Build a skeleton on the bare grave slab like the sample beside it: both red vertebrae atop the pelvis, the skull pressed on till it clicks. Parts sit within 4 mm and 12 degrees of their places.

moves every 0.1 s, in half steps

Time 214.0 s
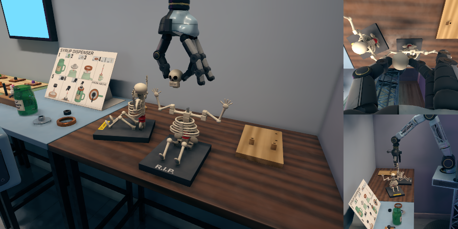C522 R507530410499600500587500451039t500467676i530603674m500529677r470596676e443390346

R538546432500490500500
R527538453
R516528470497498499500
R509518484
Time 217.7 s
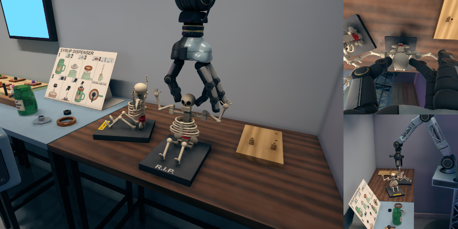C522 R517547400500600500590500455044t500465675i530602674m500532678r470595677e453395350

Rt500494500i500509494m500506500r500512493
Rt500493500i500515490m500507500r500517491
Rt500496500i500512492m500504500r500516490
R500496500t500499500i500516488r500516489
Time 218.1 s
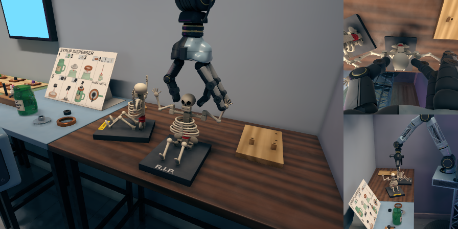C522 R517547400500600500590500455055t500459675i530613667m500538678r470611667e453395350

R500482500i500510492r500513490
R497464499500498500500i500509492r500511492
R489452504502498499500r500506495
R480452510502498499500
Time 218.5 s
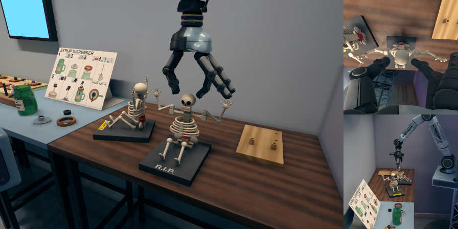C522 R516539401500600501590500456055t500460675i530623658m500538678r470623659e450392347

R465472516i500502498r500501499
R460492520r500503497
R470508516r500504496
R484512508
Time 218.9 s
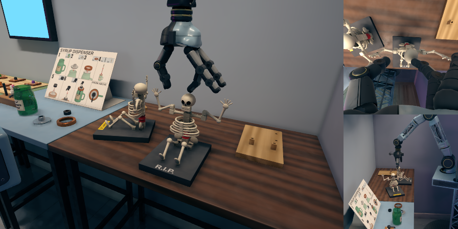C522 R510538404500600500590500457055t500460675i530624657m500538678r470622659e445390346

R494516502
R498516501r500504496
R498520501m500500501
R498526501
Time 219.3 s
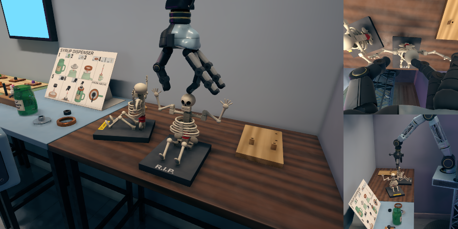C522 R509539404502600500590498456054t500460675i530624657m500537676r470622660e445391347

R498530501m500500503
R497532499
R498532501m500502505
R496534501m500504506
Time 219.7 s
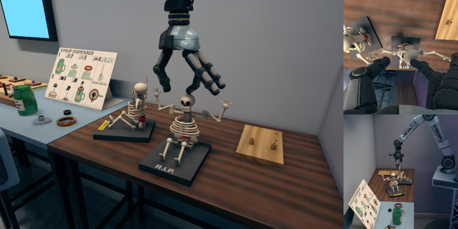C522 R510540404504600500590497456052t500460675i530624657m500535674r470622660e445391348

R496534501
Rm500506507
R496534501
Rm500508508
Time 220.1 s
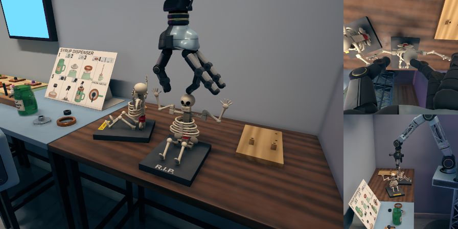C522 R510540404505600499590496456051t500460675i530624657m500535675r470622660e445391348

hold
Rm500509508
R496534501m500510508
R496518501m500511508
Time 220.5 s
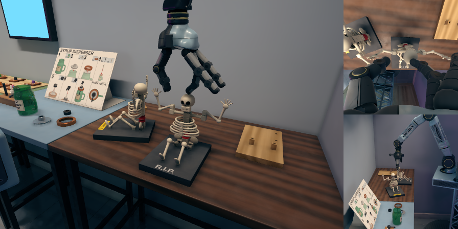C522 R509539404505600499590495456052t500460675i530624657m500535678r470622660e444391348

R500502500m500512507
R514494492
R531492486m500509502
R539502478m500499498
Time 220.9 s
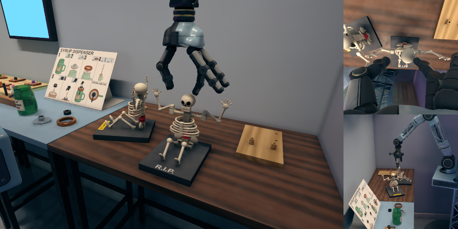C522 R513538403501600500590499457063t500460675i530624657m500546684r470622660e446391346

R539520478m500494495
R525540488m500493495
R512548498m500495497e532516515
R500538500
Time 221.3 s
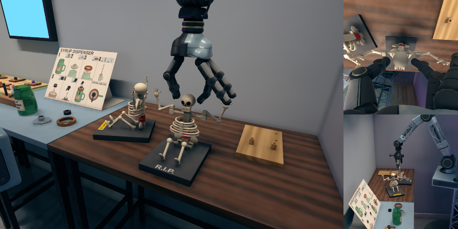C522 R517545400500600500590500457055t500460675i530624657m500539679r470622660e452394348

R500522500
hold
R500504500
hold
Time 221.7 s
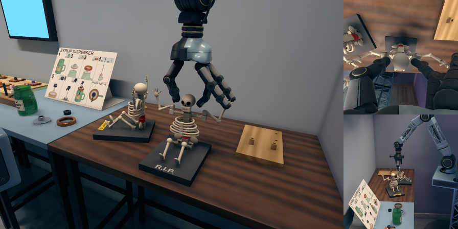C522 R517548400500600500590500457055t500460675i530624657m500538679r470622660e454395349

hold
Rt500501501m500497500r500503497
Rt500504501m500494500
hold
Rt500505500m500494500
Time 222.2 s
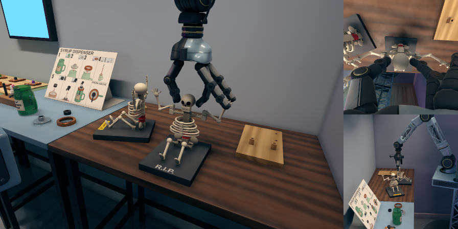C522 R517548400500600500590500457048t500462676i530624657m500534679r470621660e454395349

Rt500505500m500494500
Rt500506500m500494500
Rt500502500m500499500
Rt500505498i500498502m500491497r500502498
Rt500510497i500494505m500483494r500499501
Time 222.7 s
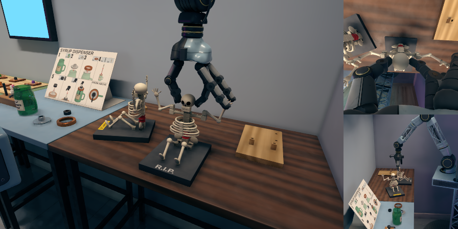C522 R517548400500600500590500457042t500466676i530624657m500531679r470621660e454395349

Rt500514496i500493506m500477492r500495504
Ri500492506r500493506
R500498500t500514496i500492506m500478493r500492506
R500496500i500492506r500493505
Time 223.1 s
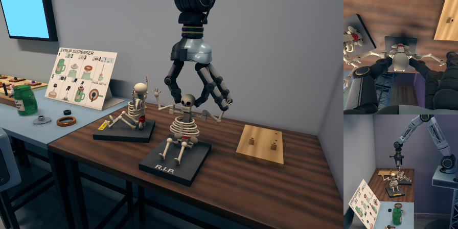C522 R517548400500600500590500457040t500467676i530617663m500529678r470616665e454395349

Ri500492505r500495504
R500494500i500492505r500498501
Ri500492505
Ri500492505
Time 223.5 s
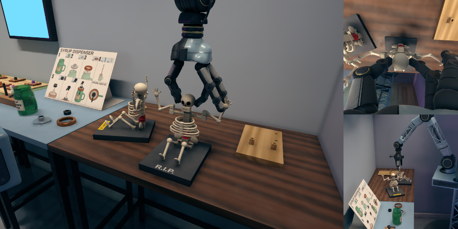C522 R517548400500600500590500457040t500467676i530606670m500529678r470607670e454395349

Ri500492505r500497502
Ri500492504r500495503
R500500500
hold
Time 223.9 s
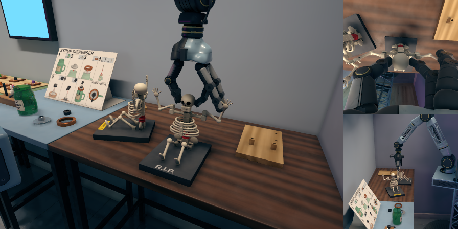C522 R517548400500600500590500457039t500467676i530597675m500529678r470604673e454395349

Ri500497501r500498501
hold
Rt500511497i500499500m500481494
R500496500t500505499i500501500m500492498
R500494500t500499500m500500501r500501500
Rm500501500
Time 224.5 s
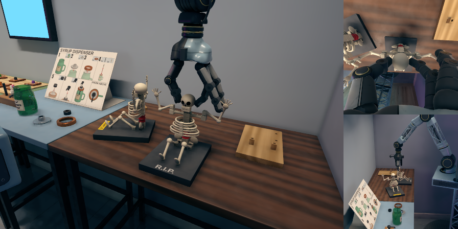C522 R517547400500600500590500457042t500465676i530596676m500531679r470603673e454395349

Rt500499500
Rm500500499r500499500
Rt500498500m500501499r500501499
Rt500494499i500507496m500507499r500505496
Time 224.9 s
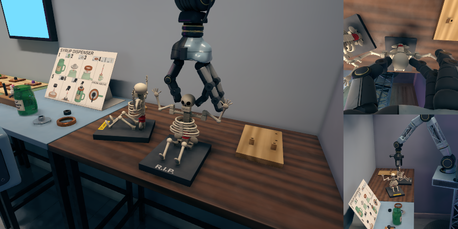C522 R517547400500600500590500457045t500464676i530596676m500533678r470603673e454395349

Rt500489499i500516491m500511499r500511493
Rt500490500i500520487m500511500r500516488
Rt500494500i500516490m500506500
Ri500514490r500510492
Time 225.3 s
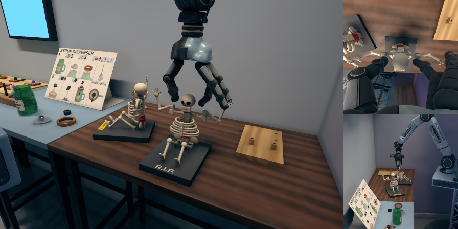C522 R517547400500600500590500457065t500455676i530616664m500543678r470618662e454395349

Ri500510493r500508494
Ri500506495
R500498500i500503497
R500484500
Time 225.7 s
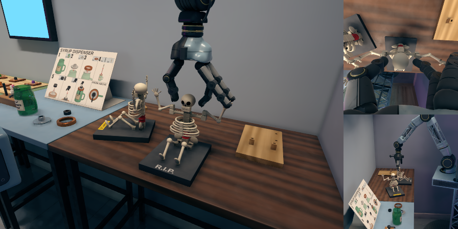C522 R517547400500600500590500457065t500454676i530622659m500543678r470623658e454395349

R499466498i500503497r500502498
R499440498i500504496
R500418500
R498408501
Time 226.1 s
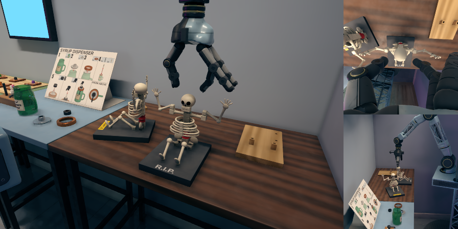C522 R517535400500600501590500457065t500454676i530622660m500543678r470623659e448391344

R497408499
R500418500i500503497
R502434499
R502456499i500504496
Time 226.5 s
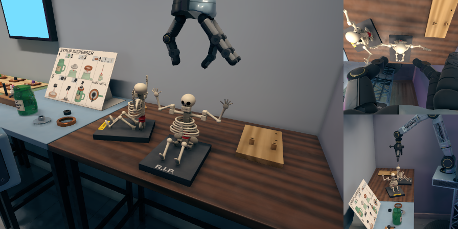C522 R517517400500600501590500457065t500454676i530621660m500543678r470623659e441387337

R500472500
R499488498i500503497
R500496500
hold
hold
